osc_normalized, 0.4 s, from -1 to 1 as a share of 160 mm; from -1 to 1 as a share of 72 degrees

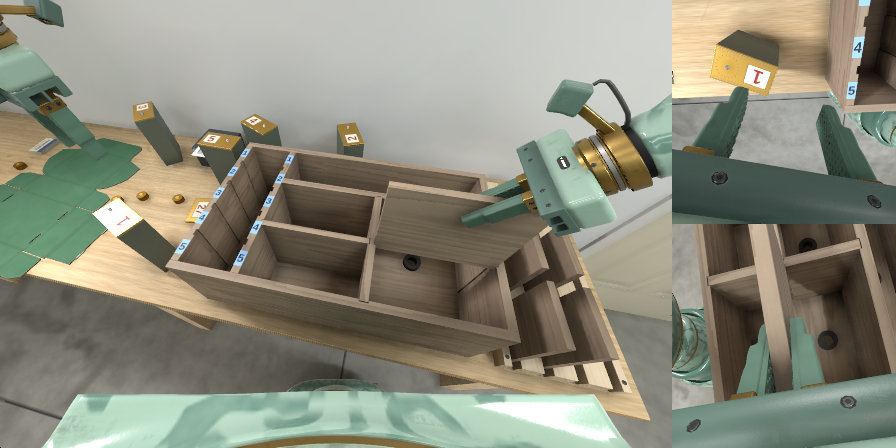R 358 -191 282, 13 61 -78, 98 -20 0, 12. L 454 378 328, 0 -1 -100, -47 -88 1, 58. Base. Head 0 54. Camera 150 0 548, 58 0 -81, 0 -100 0

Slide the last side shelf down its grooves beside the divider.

[0.005, 0.000, -0.170, 0.000, 0.000, 0.000, 1.00, 0.000, 0.000, 0.000, 0.000, 0.000, 0.000, -0.05, 0.000, 0.000, 0.000, 0.000, 0.000]
